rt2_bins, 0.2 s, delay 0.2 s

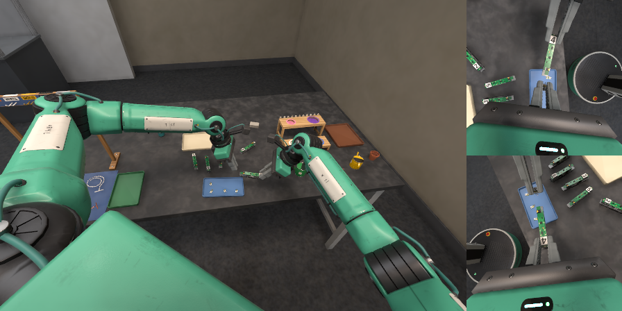R 616 199 108, -19 54 -82, 94 34 0, 14. L 578 304 132, 11 -32 -94, -93 -38 2, 8. Camera 125 44 725, 60 35 -72, 50 -86 0

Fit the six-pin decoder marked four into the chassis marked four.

0 128 128 128 128 128 128 255 128 128 128 128 129 127 255
